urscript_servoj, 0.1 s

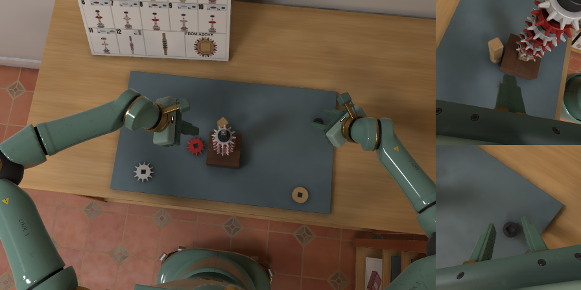R joints 89 51 -97 83 -93 48 -39, 618 -247 59, 36 44 -82, 79 -62 2, 43. L joints 107 42 -110 100 -78 52 -53, 521 95 131, 6 -57 -82, -99 -10 0, 0. Torso joints 279. Base. Camera 274 -21 1125, 21 5 -98, 13 -99 -2
servoj([1.5570, 0.8890, -1.6999, 1.4554, -1.6306, 0.8356, -0.6818]) # right
rq_move(155) # right
servoj([1.8692, 0.7314, -1.9240, 1.7420, -1.3664, 0.8999, -0.9274]) # left
rq_move(255) # left
set_torso([0.279])
set_base([0.000, 0.000, 0.0000])

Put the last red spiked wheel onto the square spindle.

servoj([1.5580, 0.8897, -1.7004, 1.4569, -1.6322, 0.8356, -0.6799]) # right
servoj([1.8760, 0.7330, -1.9197, 1.7426, -1.3608, 0.9126, -0.9213]) # left
rq_move(254) # left
set_base([0.000, 0.000, 0.0001])
